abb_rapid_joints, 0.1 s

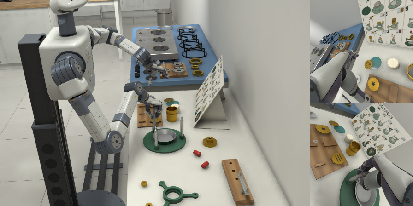R joints 22 10 -62 113 2 -82 35, 405 83 110, 4 1 -100, 85 52 4, 7, tips 15 36 124, 23 58 125, 5 59 125, -10 43 56, -22 41 51. L joints 44 71 -66 128 31 -91 103, 442 355 171, 0 0 -100, -70 -71 0, 96, tips 15 28 114, 21 -122 114, 4 -123 115, -12 -122 112, -29 -119 91. Torso joints 739. Base. Camera 390 -1559 1047, 1 89 -47, 100 -4 -4
T_ROB_R: MoveAbsJ [22.1,9.8,-61.6,113.3,2.3,-82.1,35.2], vmax, fine, tool0;
T_ROB_R: g_MoveTo 6.8;
T_ROB_R: Set_thumb [14.7,36.4,124.1];
T_ROB_R: Set_index [23.2,57.9,125.1];
T_ROB_R: Set_middle [5.5,58.6,125.1];
T_ROB_R: Set_ring [-9.8,43.0,55.7];
T_ROB_R: Set_little [-21.6,41.4,51.3];
T_ROB_L: MoveAbsJ [43.7,71.2,-65.7,128.2,30.5,-90.9,102.8], vmax, fine, tool0;
T_ROB_L: g_MoveTo 96.0;
T_ROB_L: Set_thumb [15.3,28.4,113.6];
T_ROB_L: Set_index [20.8,-121.7,113.9];
T_ROB_L: Set_middle [3.5,-122.9,114.7];
T_ROB_L: Set_ring [-12.3,-122.4,111.5];
T_ROB_L: Set_little [-28.6,-118.6,90.8];
Set_torso [739.4];
Set_base [0.0,0.0,0.0];

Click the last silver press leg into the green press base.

T_ROB_R: MoveAbsJ [21.8,10.0,-61.8,112.8,2.0,-81.3,35.3], vmax, fine, tool0;
T_ROB_R: g_MoveTo 0.0;
T_ROB_R: Set_thumb [15.0,53.8,117.9];
T_ROB_R: Set_index [21.7,48.8,121.4];
T_ROB_R: Set_middle [5.3,49.5,121.1];
T_ROB_R: Set_ring [-9.9,42.8,55.7];
T_ROB_R: Set_little [-20.9,40.6,52.0];
T_ROB_L: Set_thumb [15.4,28.5,113.5];
T_ROB_L: Set_index [20.9,-121.3,113.9];
T_ROB_L: Set_middle [3.6,-122.9,113.8];
T_ROB_L: Set_ring [-12.3,-122.6,111.5];
T_ROB_L: Set_little [-28.3,-119.4,89.9];
Set_base [0.0,0.1,0.0];
